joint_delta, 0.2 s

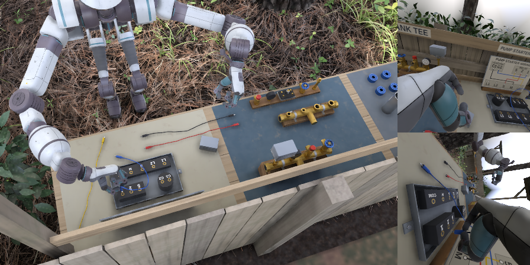R joints 113 34 -63 63 119 -62 -114, 997 -120 119, 64 37 -67, -43 90 9, 0, tips 25 44 133, 27 69 136, 9 56 79. L joints 87 67 -19 105 81 -73 58, 773 397 287, 20 -64 -75, -96 -30 0, 12, tips 24 -35 133, 26 -81 135, 9 -55 93. Torso joints 274. Base. Camera 1549 -33 1701, -41 18 -89, 29 96 6

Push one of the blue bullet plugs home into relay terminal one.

R498498496496497505497501t500507497i501492496m500500501 L500500500500501500500501t500500500i500500500m499500500 B500500500
